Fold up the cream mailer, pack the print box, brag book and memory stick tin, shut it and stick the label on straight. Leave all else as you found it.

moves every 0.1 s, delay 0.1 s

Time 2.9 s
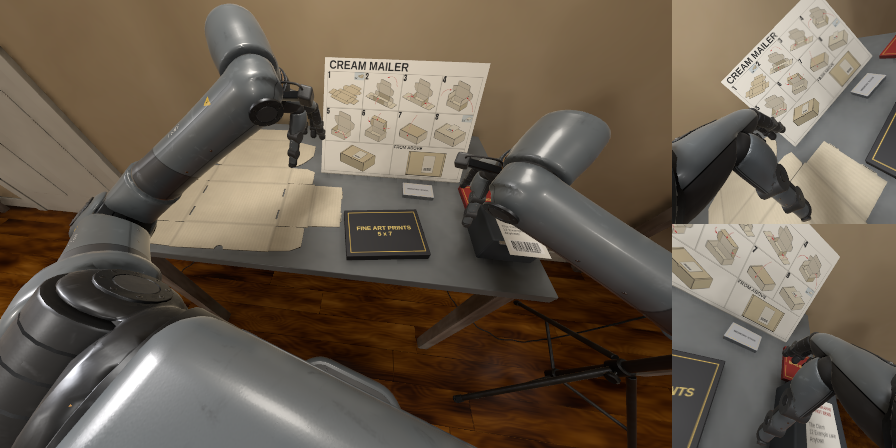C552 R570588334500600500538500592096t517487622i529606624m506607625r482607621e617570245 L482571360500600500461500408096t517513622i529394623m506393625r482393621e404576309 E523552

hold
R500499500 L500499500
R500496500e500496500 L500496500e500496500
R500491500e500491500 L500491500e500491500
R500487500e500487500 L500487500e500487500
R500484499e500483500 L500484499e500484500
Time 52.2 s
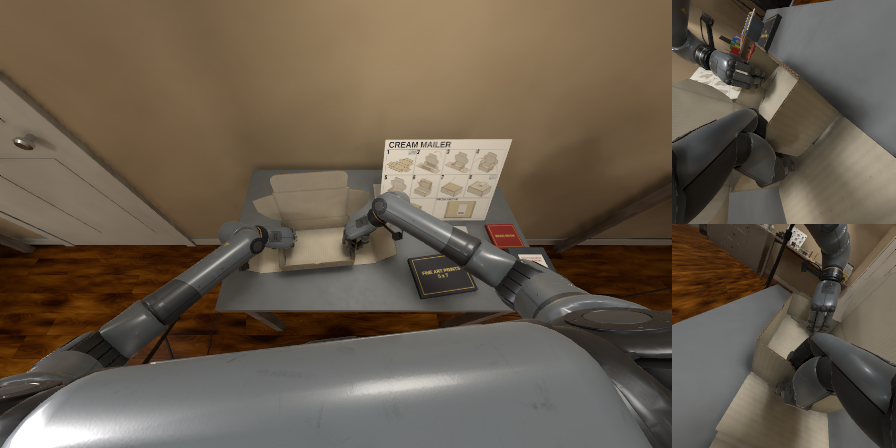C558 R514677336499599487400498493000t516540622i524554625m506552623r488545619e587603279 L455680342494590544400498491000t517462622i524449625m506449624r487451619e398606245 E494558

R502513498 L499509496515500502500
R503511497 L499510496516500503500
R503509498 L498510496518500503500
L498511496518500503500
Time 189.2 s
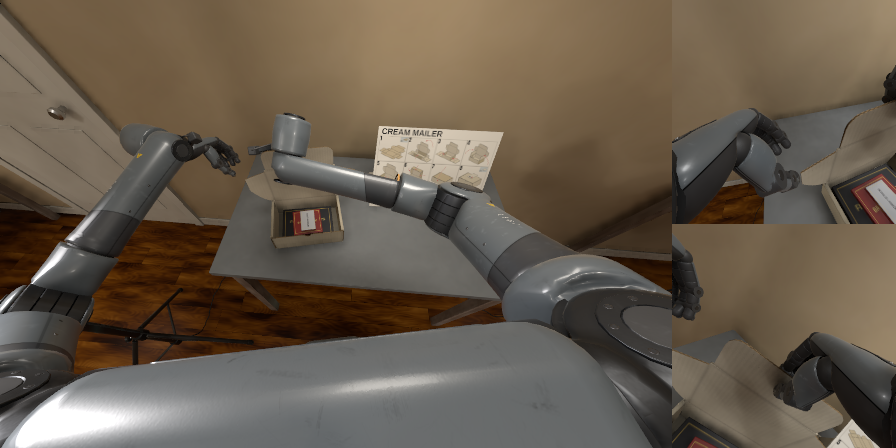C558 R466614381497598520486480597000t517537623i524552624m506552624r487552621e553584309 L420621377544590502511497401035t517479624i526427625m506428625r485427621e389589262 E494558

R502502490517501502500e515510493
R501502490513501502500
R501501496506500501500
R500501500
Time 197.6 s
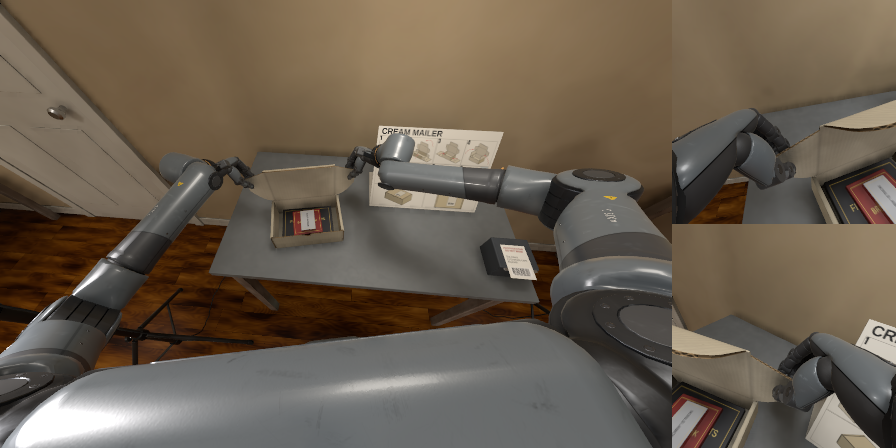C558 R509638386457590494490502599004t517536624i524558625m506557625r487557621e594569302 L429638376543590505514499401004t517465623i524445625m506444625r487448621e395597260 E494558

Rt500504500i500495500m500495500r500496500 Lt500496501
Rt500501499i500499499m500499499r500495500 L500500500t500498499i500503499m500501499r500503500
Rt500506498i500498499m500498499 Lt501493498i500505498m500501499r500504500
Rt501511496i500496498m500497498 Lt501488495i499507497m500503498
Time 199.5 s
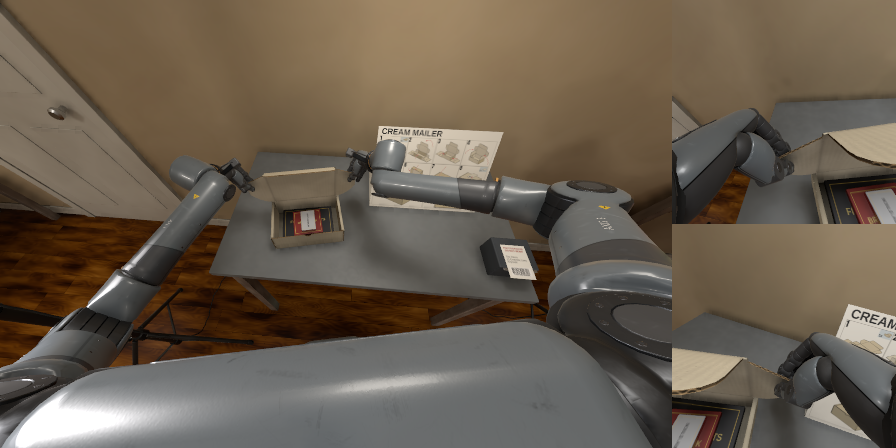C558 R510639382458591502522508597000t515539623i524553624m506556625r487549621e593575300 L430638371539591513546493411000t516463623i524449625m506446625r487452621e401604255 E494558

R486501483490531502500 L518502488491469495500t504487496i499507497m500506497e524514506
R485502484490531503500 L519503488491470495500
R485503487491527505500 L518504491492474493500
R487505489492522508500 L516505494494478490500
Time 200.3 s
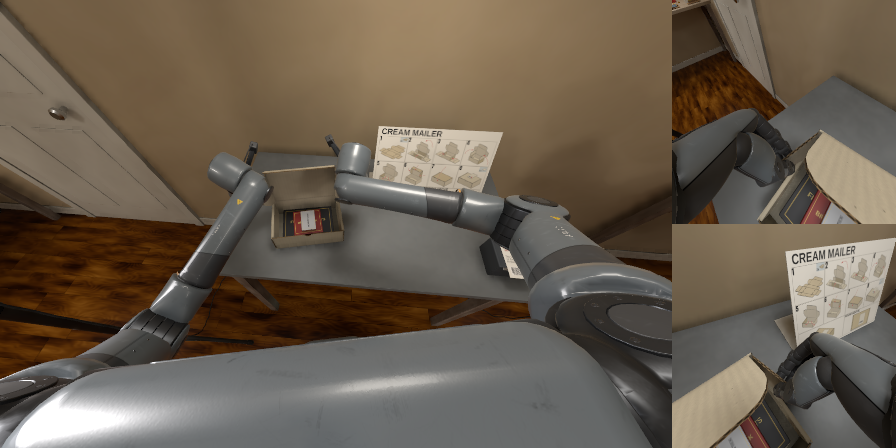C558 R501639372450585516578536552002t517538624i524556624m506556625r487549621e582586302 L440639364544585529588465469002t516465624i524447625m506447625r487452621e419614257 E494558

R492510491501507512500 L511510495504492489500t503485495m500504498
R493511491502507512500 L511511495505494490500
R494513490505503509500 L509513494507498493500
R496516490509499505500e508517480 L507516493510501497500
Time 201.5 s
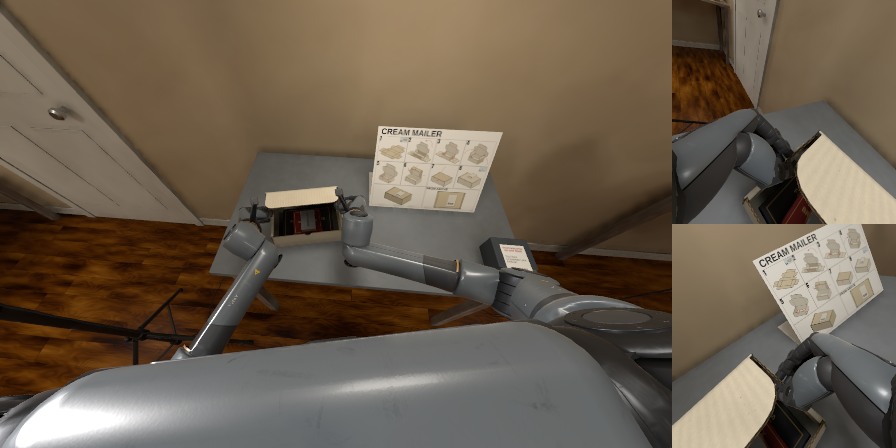C558 R501650361441561553576521561003t518536623i524556624m506556625r487549621e585608274 L444649354544560567589480460004t518466624i524446626m506447625r487452621e424619225 E494558

Rt501515496
hold
Rt500511497i499494499m500494498 Lt502485496m500503499
R499504501499498501500t500504498i500498499m500498499e500502497 Lt502488497i499509497m500502500
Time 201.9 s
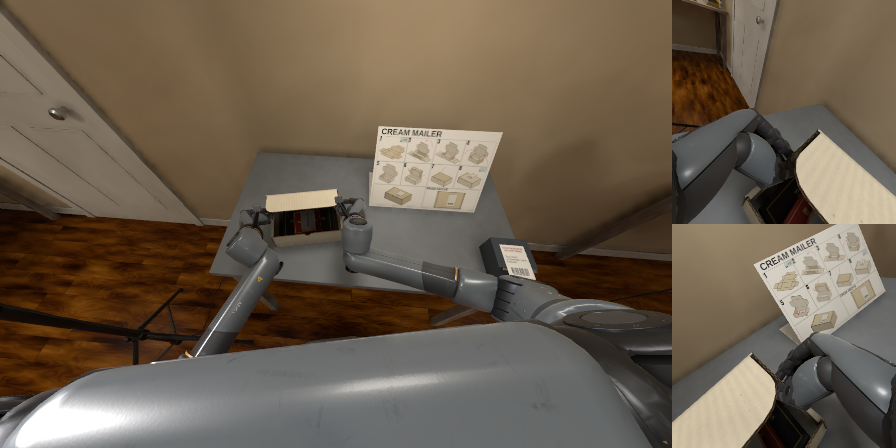C558 R501650361441561554576520561004t518536624i524557625m506556626r487549621e585608274 L444650354544560567589480460004t518466624i524446626m506447625r487452621e424619225 E494558

Rt500500499i500500499m500501500r500501500e499504494 Lt501490498i499508498
Rt500500499i500501500m500502500r500502500 Lt501491498i499507498m500501500
Rt500499500i500502500m500503500r500503500 Lt501491498i499506498
Rt500499500i500503500m500503500r500503500 Lt501492498
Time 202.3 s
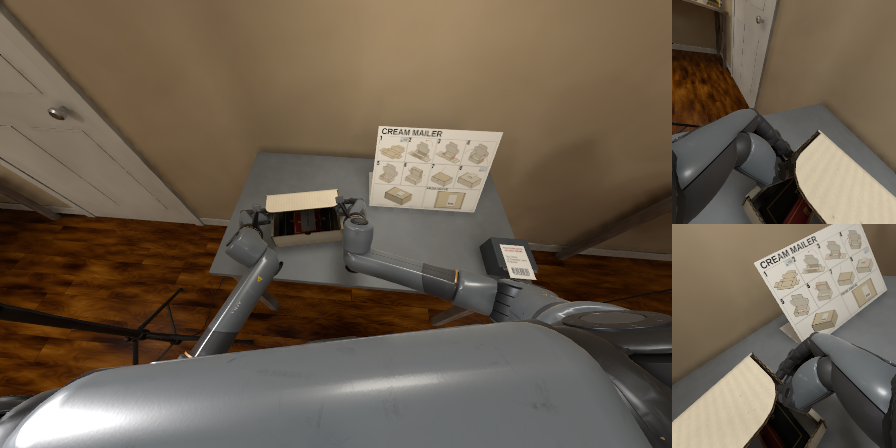C558 R501651361440560553576521562008t518534623i525559625m506558625r487550621e585609272 L444650354544560567589480459005t518468624i524446626m506447625r487452621e424619224 E494558

Rt500495500i501506500m500507500r499507500
Rt499491500i501509500m500509500r499514501 L501504501
Rt499493500m500507499r499512500 Lt501493499
Rt499497500i500503500m500503499r499510500
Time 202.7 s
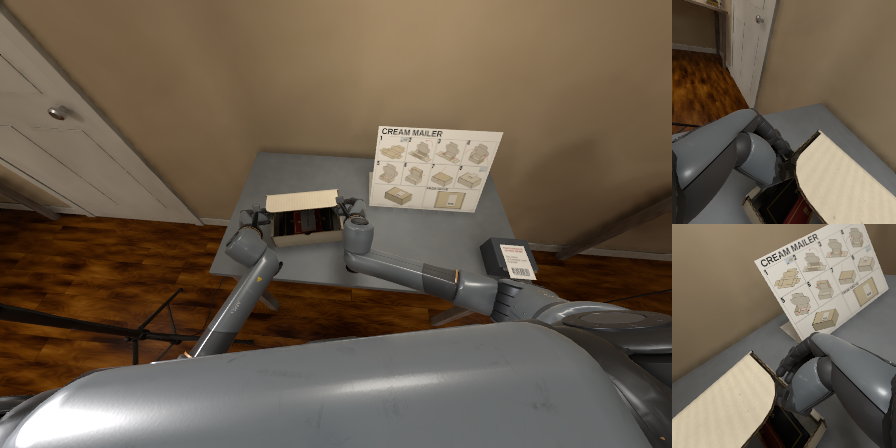C558 R501651360440560552575521562023t518526623i525567625m506566625r486562621e585609272 L444650353544560567589480459006t518468624i524446626m506447625r487452621e423619224 E494558

Rt499501500 Lt500493499
Ri500499500 Li500505498
hold
hold
R500501499t500499500
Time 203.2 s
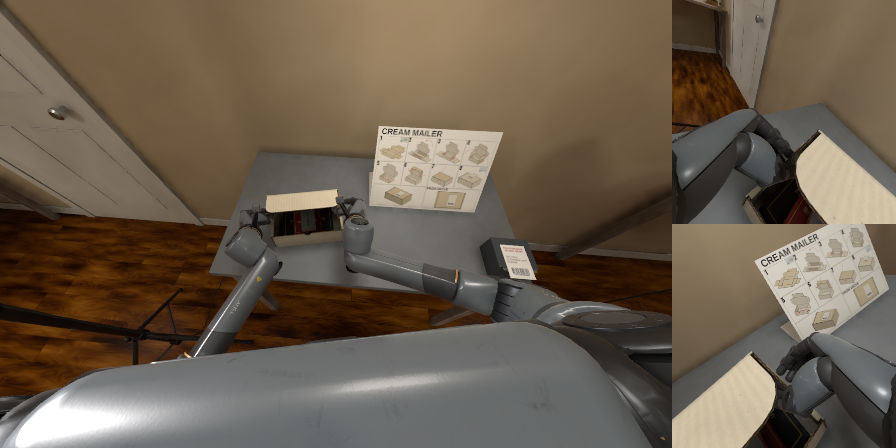C558 R501651360440560552575521562023t517527623i525567625m506567624r486567621e585609272 L444650353544560567589480459006t517469625i524446626m506447625r487452621e423619224 E494558

R502505492e500505488
R504509484i500501500m500501500r500501500e500509476
R505510480e499511471
R508509480t500497500i500503500m500503500r500503500e500509469
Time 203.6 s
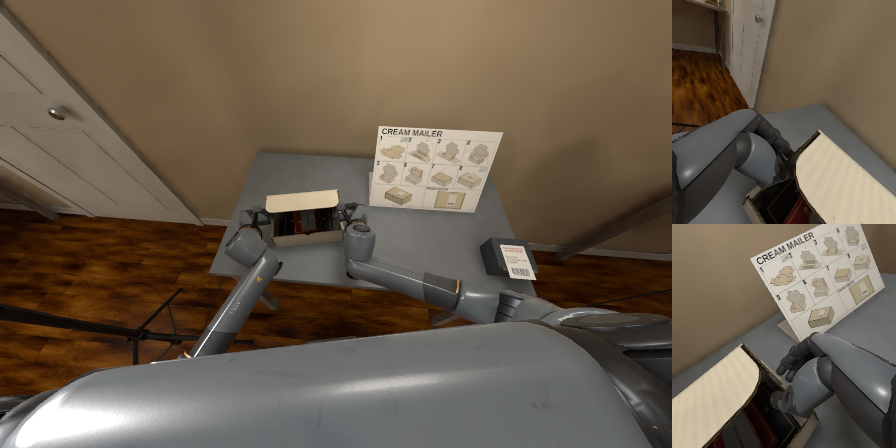C558 R502654354440560552575521562024t517526623i525567625m506567624r486568621e585612264 L444650353544560567589480459006t517469625i524446626m506447625r487452621e423619224 E494558

R519507486i500503500m500503500r500503500e505505467
R530504492e510502465
R537503495t500496500i500504500m500505500r500504500e511499464
R536501496500500499500t500497500i500502500m500503500r500502500e513496471
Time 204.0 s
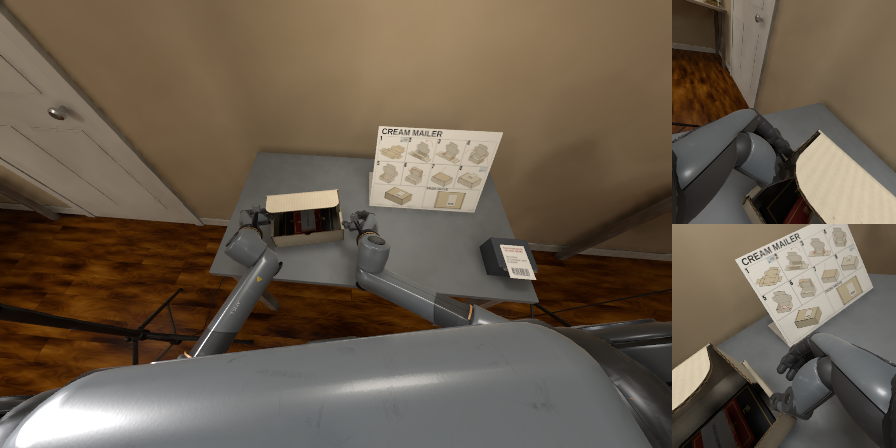C558 R514656350440560552575521562031t517523623i526571625m506571624r485571621e588613249 L444650353544560567589480459006t517469625i524445626m506447625r487452621e423619224 E494558

R523495497499500493500t500496500i500504500m500504500r500504500
R508489499498500486500i500502500r500502500
R500487500497499482500t500496500i500504500m500503500r500503500
R498486500497499481500t500498500i500502500r500502500
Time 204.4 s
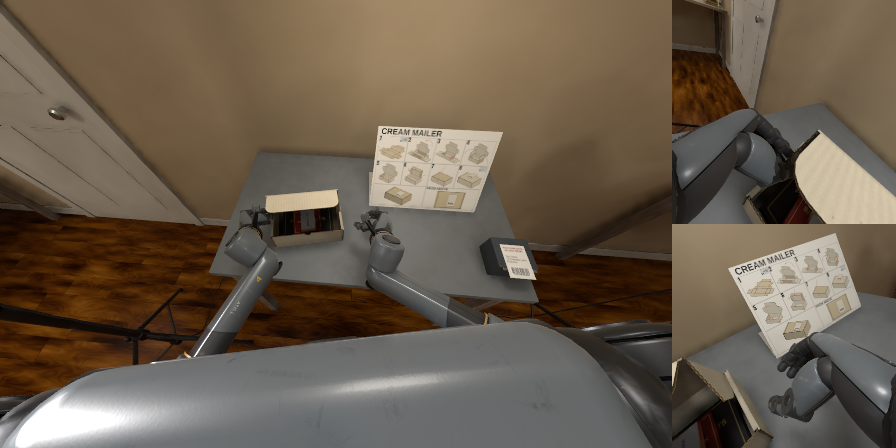C558 R520652348451571550577509563039t516519623i526574625m506575624r485575621e590612249 L444650353544560567589480459006t517469625i524445626m506447625r487452621e423619224 E494558

R498486500497499482500t500497500i500503500m500503500r500503500e494501518
R498486500498499482500e493501519
R498486500498499482500t500497500i500502500m500502500r500503500e491501519
R498486500497499482500i500502500m500502500
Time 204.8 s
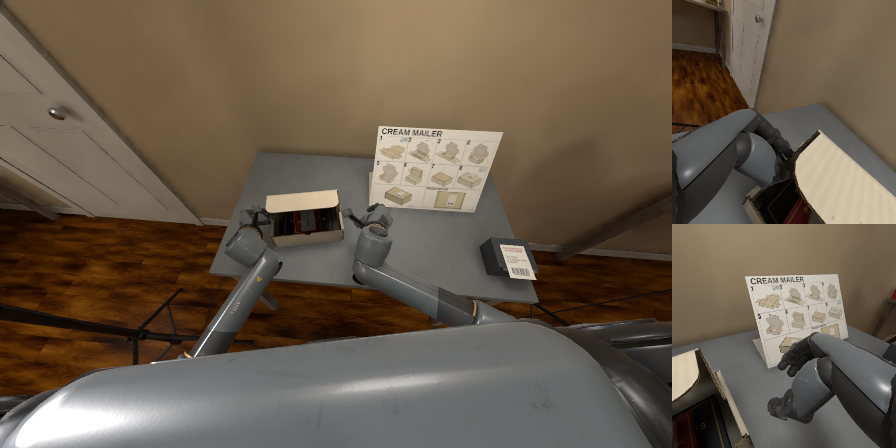C558 R521647348472584547576490564044t516516623i526577625m506578625r485578621e587613256 L444650353544560567589480459006t517469625i524445626m506447625r487452621e423619224 E494558

R498486501497499482500t500497500i500502500m500502500r500502500
R498487500497499481500i500502500m500502500r500502500
R498487500497499482500t500498500i500503500m500502500r500502500
R498487500498499482500t501498500m500502500r500502500
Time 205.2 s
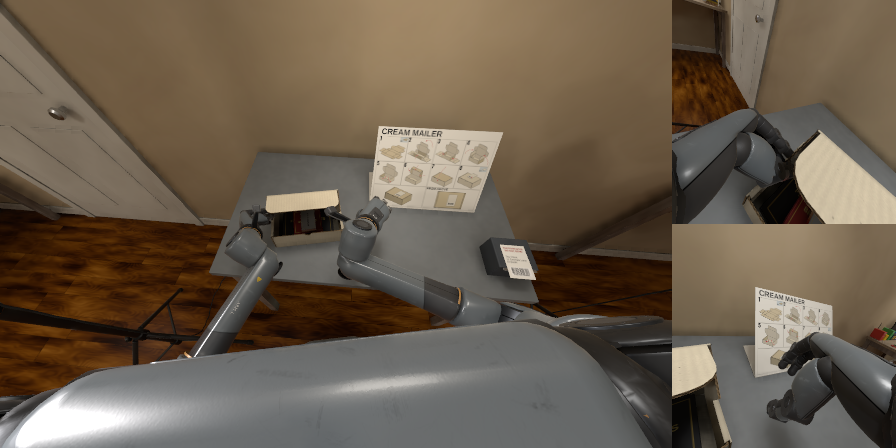C558 R521641347495590543570472566049t516514623i527580625m506580625r484580621e582613264 L444650353544560567589480459006t517469625i524445626m506447625r487452621e423619224 E494558

R498487500498499482500t501498500i500502500m500502500r500502500e489498520
R498488500497499482500t500498500i500502500m500502500r500502500
R498488500497499482500t500497500i500502500m500502500r500502500e486500514
R497487501496498483500i500502500m500502500r500502500e484503506
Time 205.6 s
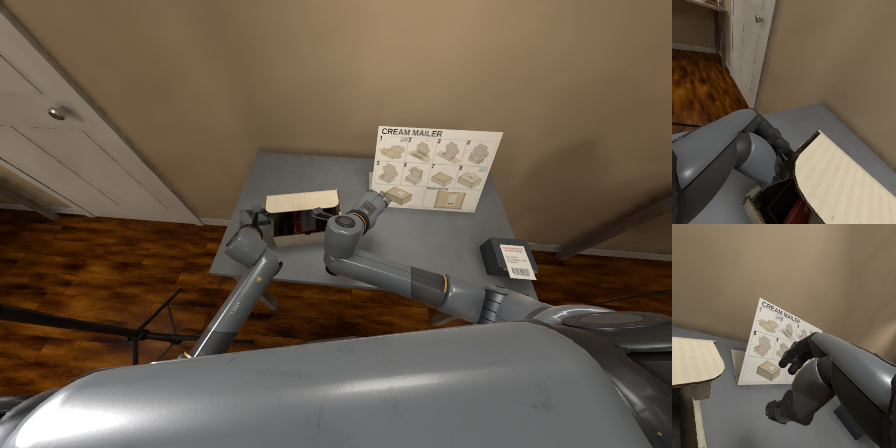C558 R521635347519590540559457568054t517511623i527582625m506582624r484582621e577613271 L444650353544560567589480459006t517469625i524445626m506447625r487452621e423619224 E494558

R491478507492490491500t500495500i500504500m500504500r500505500e487504501
R485468515486481500500t500498500i500502500m500502500r500502500e495499506
R481461520482475507500t500493500i501507500m500507500r499507500e498493516
R477460523480473509500t500498500i500502500m500502500r500502500e494490525
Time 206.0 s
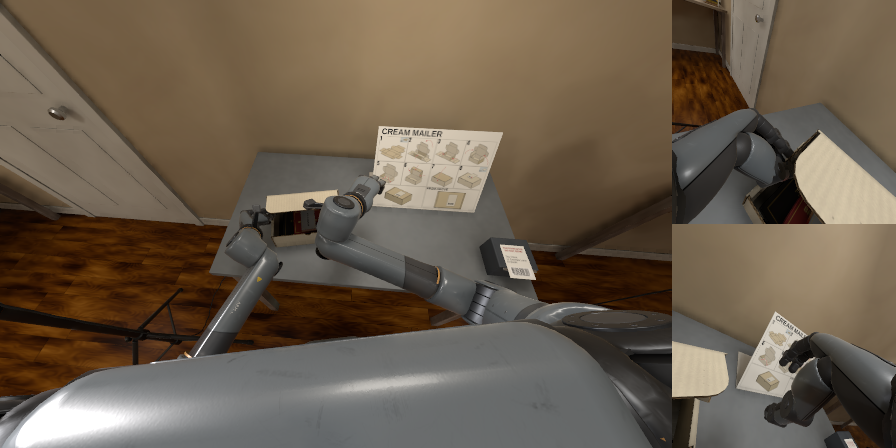C558 R515623352515595527538469587062t517507624i527586625m506586625r484586621e573612275 L444650354544560567589480459006t517469625i524445626m506447625r487452621e423619224 E494558

R468469523478474508500t500493500i501507500m500507500r499507500e482488533
R459482523477476506500t500498500i500502500m500502500r500502500
R454492523476478504500t500493500i501507500m500507500r499507500
R453499522475480503500t500498500i500502500m500502500r500502500
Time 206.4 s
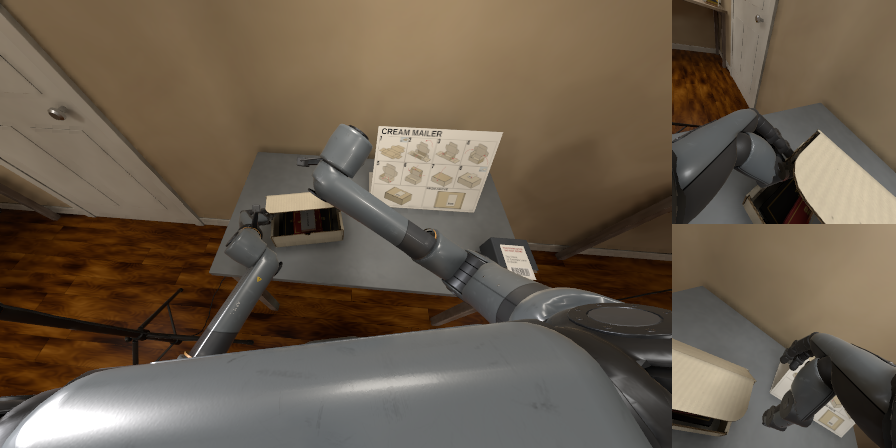C558 R498613360501600496504504600073t517502624i528592625m506592625r483592621e561606290 L444650353544560567589480459006t517469625i524445626m506447625r487452621e423619224 E494558

R459507519475486501500t500493500i501507500m500507500r499507500e462472535
R468515516477492499500t500497500i500502500m500503500r500502500e472468532
R476520512480496499500t500494500i501506500m500506500r499506500e480470526
R483522507484498499500m500504500e486476518
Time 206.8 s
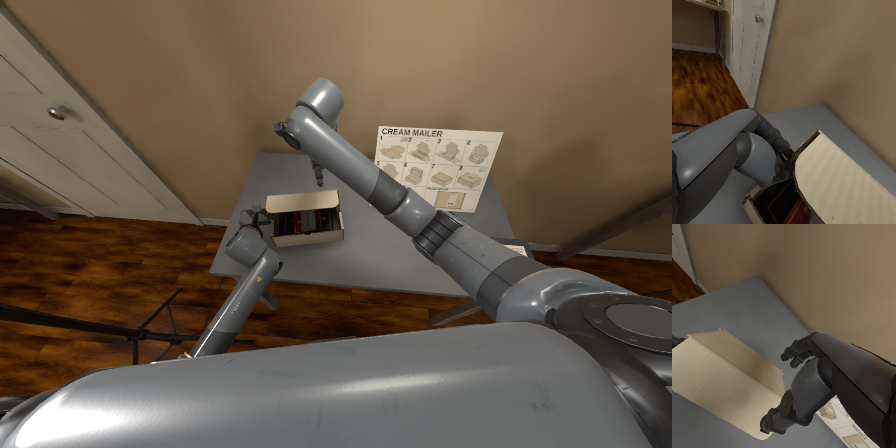C558 R483618365504592462488538592085t516496624i528597625m506597625r483597621e548593304 L444650353544560567589480459006t517469625i524445626m506447625r487452621e423619224 E494558

R492524499491499499500e501488509
R499527492e511502500
R503528488e512512492
R503526488e509514489
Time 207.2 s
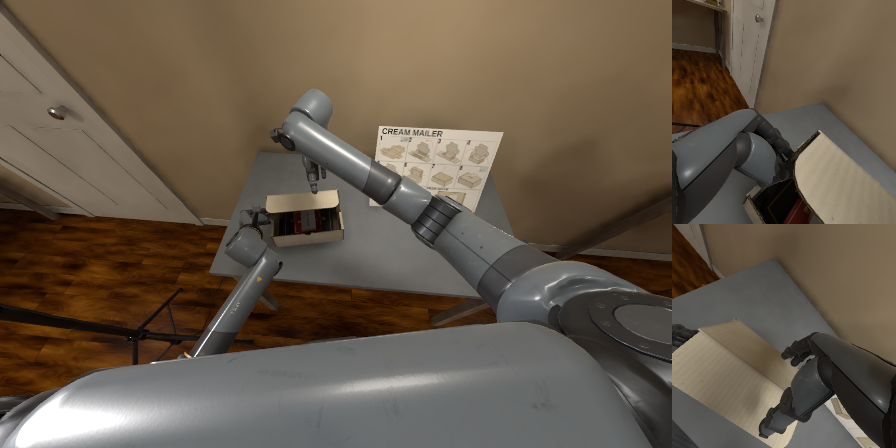C558 R481628362506589455488546588091t516493624i529601625m506601625r483601621e549592305 L444650353544560567589480459006t517469625i524445626m506447625r487452621e423619224 E494558

R501516493
R500506498
hold
hold
hold
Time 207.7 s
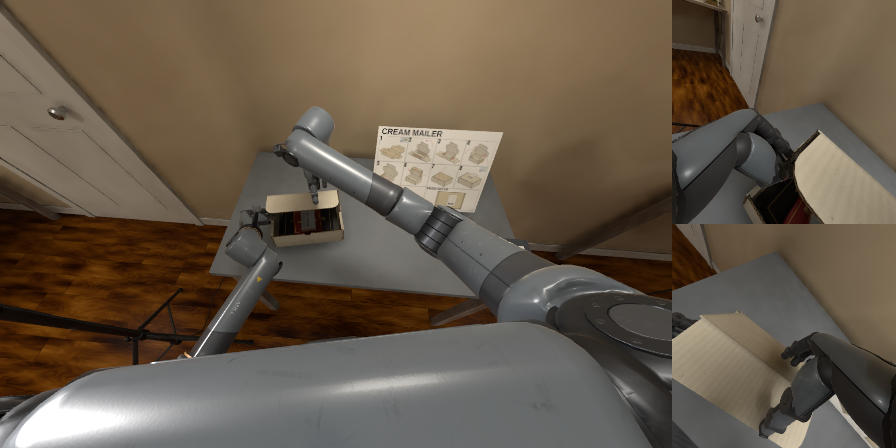C558 R481632360506589455488546588091t516493624i529601625m506601625r483601621e551594303 L444650353544560567589480459006t517469625i524445626m506447625r487452621e423619224 E494558

hold
R500501502
hold
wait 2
R501502501511501501500t500506500i500495500m500495500r500495500 Lt500496499i500502499m500501500
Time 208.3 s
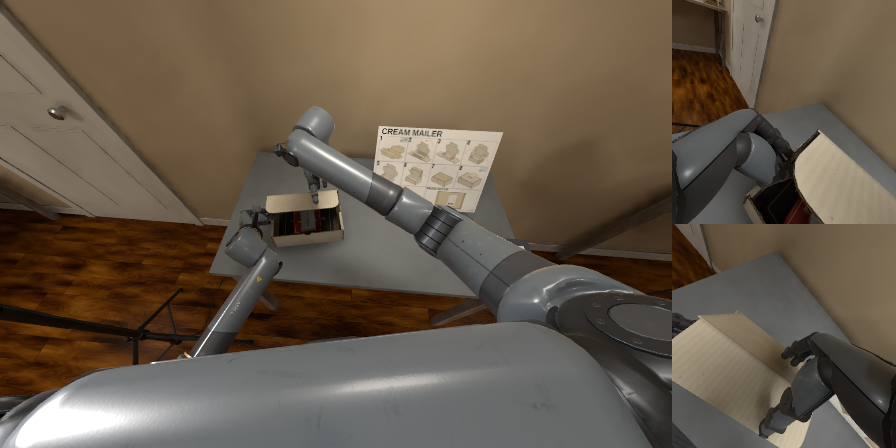C558 R481632361506589455488546588091t516493624i529601625m506601625r483601621e551594303 L444650353544560567589480459006t517469625i524445626m506447625r487452621e423619224 E494558

R501504501520502502500t500511500i499489500m500489500r501490500 Lt500501500i500501500m500501500
R500503499516501502500t500511500i499489500m500488500r501489500 Li500499500m500499500r500499500
R500502498509500502500t500510500i499490500m500488500r501489500 Lt500501500i500498500m500498500r500498500
R500503499505499501500t500504500i500501500m500499500r501494500 Lt500502500i500498500m500497500r500497500
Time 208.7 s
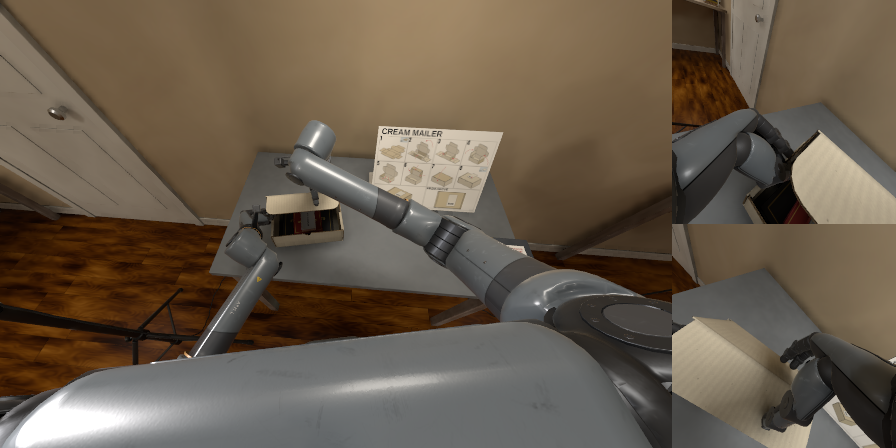C558 R481633362502597474489526596070t516502624i527590625m506590625r484590621e557599299 L444650353545560567589480459009t517470625i524444626m506446625r487452621e423619224 E494558

R500504499503500500500t501505500i500498500m500499500r500495500 L501502500t500499500i500501500m500499500r500499500
R500501500500500500500t501510500i500496500m500498500r500496500 L502504492t500504500i501495500m500494500r499494500
R500500500496500500500m500497500 L503506482t500500499i501495499m500496500e499498484
R500499500494500499500t501513500i500494500m500496500 L503507477t500504499i501490498m500492500r499487501e499497480
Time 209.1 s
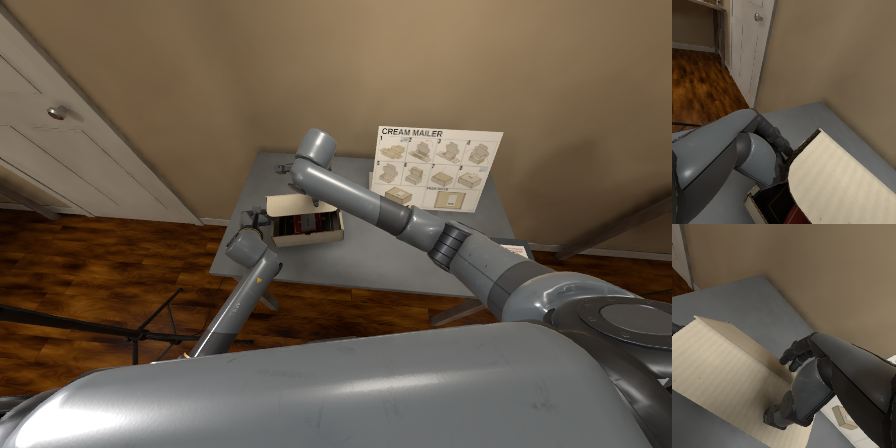C558 R481634361502597476488524596061t517508624i527586625m506586625r484584621e557599298 L444652351545560566589479459014t517472625i525441626m506442625r487448621e423619220 E494558

R500499500495500499500t500509500i500495500m500496500r500498500 L499507478t500498499i500495498m500498499r499493500e500496479
R500502499502500500500t500511499i500493499m500494499 L486504482t500503499i501495499m500494499r499491500e493493481
R501506497510500501500t500507499m500495499 L472501485i500499501m500496500e484490482
R501508494514500502500t501509499i500495500m500495500r501493500 L465500486t500508500i501494501m500491500r499490500e480488483
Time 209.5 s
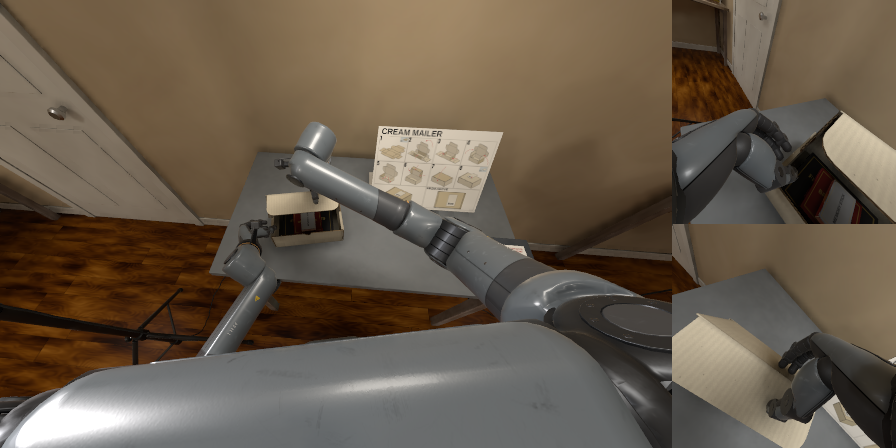C558 R481634360502597475488525596047t517516624i526579625m506581624r484581621e558600297 L441654342545560566589479459022t517473624i525434624m506436624r486437621e420616212 E494558

R501508493516500502500t500503500i500498500m500498500 L465498486t500504500i500498500m500496500r500495500e481488483
R502510492517500502500t500504500i500497500m500496500r501492500 L470495484t500508500i501493500m500492500r499491500e483487483
R502513491518500502500i500497500 L475492483t500502500i500498500m500498500r500497500e485486482
R502514491520500502500t500503500i500498500m500498500r500498500 L477491483t500507500i501494500m500493500r499493500e486485482
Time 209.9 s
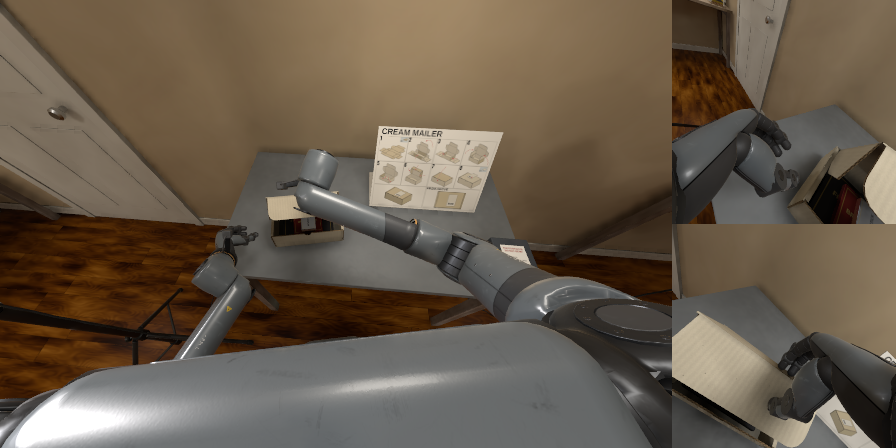C558 R482637358499600499488501599042t517518623i526576625m506577624r485574621e565604291 L427653335545560566589479458036t517480623i526428625m506428625r485428621e412610204 E494558

R502514491520500502500t501500500i500501500m500501500 L479491484t500503500i500498500m500498500r500498500e487485483
R501514492519500502500t500499500i500501500m500501500r500504500 L481488485t500508500i501493500m500493500r499493500e488485484
R501515494517500502500r500502500 L483485487t500502500i500498500m500498500r500498500e488484485
R502515494517500502500t500506500i500496500m500498500r500497500 L484483488t500507500i501493500m500493500r499493500e488483486
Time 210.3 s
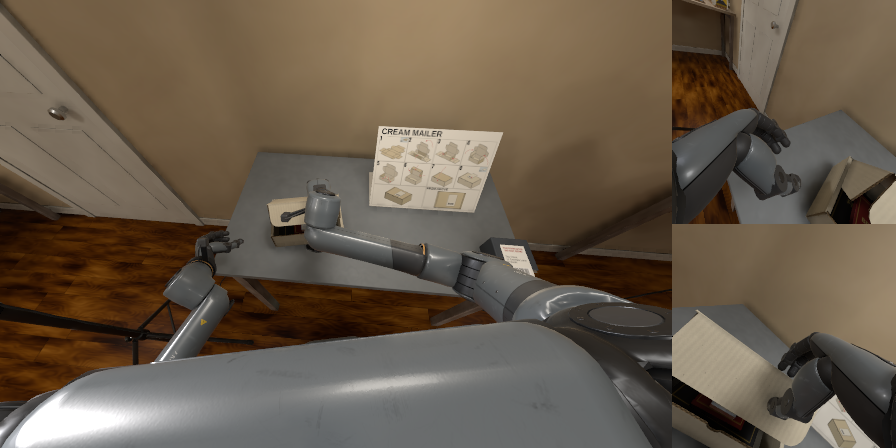C558 R482642356497596527489473596044t517516623i526576625m506577624r485575621e571608284 L418648328545560566589479458047t517486624i526423625m506423625r485423621e407603197 E494558

R501514494516500502500t500509499 L486484489t500510500i501489500m500489500r499490500e489484487
R501510497510500501500 L491490493t500516500i501484500m500484500r499485500e493490492
Rt500499500i500501500r500503500 Lt500514500i501486500m500486500r499486500e498497497
R500502501i500501500r500504499 Lt500508500
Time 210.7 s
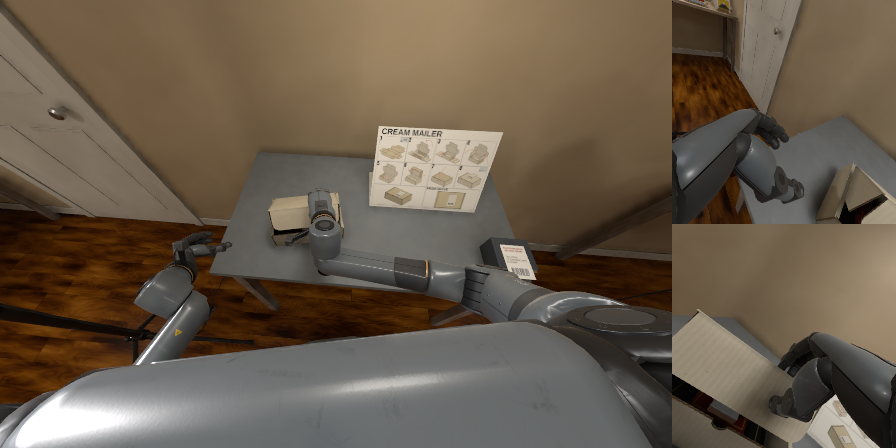C558 R482646354495590544490456589037t516520623i526574625m506575624r485572622e573610280 L413642324545560566589479459073t517499624i528409625m506410625r484410621e404599193 E494558

Rt501498501 Lt500502500
Rr500501500
Rt501499501 Lm500499500
hold
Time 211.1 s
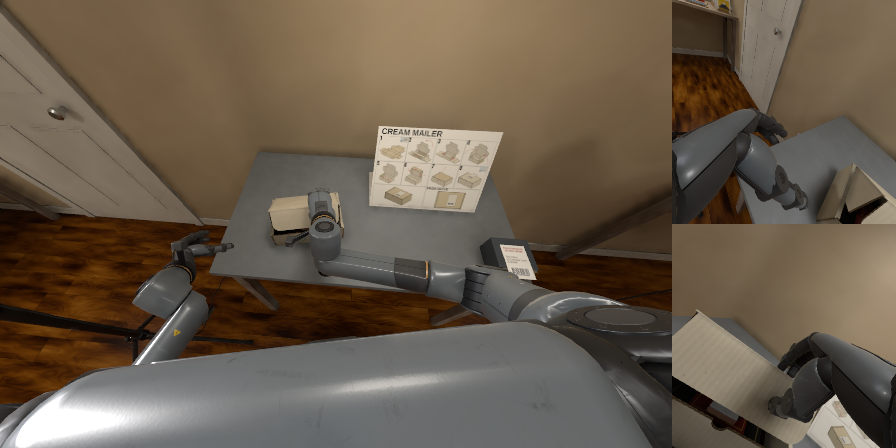C558 R482646354495590544490456589040t517518624i526575625m506575624r485576621e573610280 L413642324545560566589479459083t517503624i528404625m506404625r483404621e404599193 E494558

hold
R500506502506499501500i500499500r500499500
R501510502511499501500t500501500i500498500m500498501r500498500
R501513501512499501500t500505499m500500501r501494500
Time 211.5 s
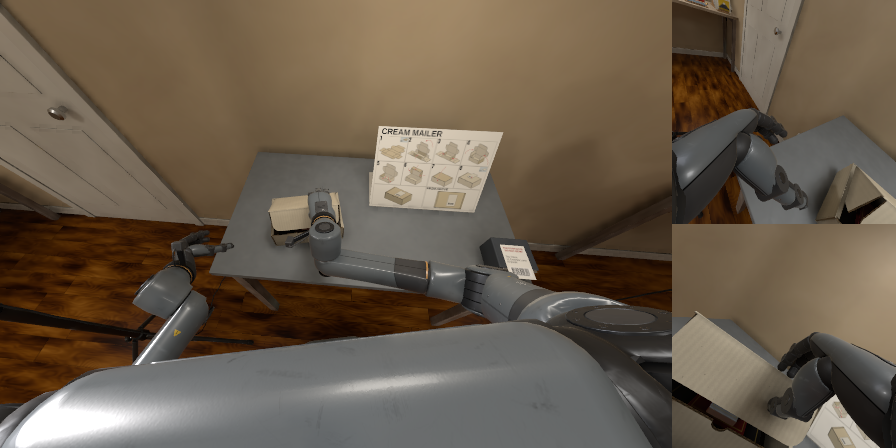C558 R482647354494587549489451587040t517518624i526574625m506575624r485575621e573610279 L413642324545560566589479459083t517503624i528404625m506403625r483404621e404599193 E494558

R501513501511499502500t501509499i500496500m500498500r500498500
R501513499511500502500m500499499r500496500
R501514497510500501500m500498499r500498499
R501514496509500501500t501508499i500496499
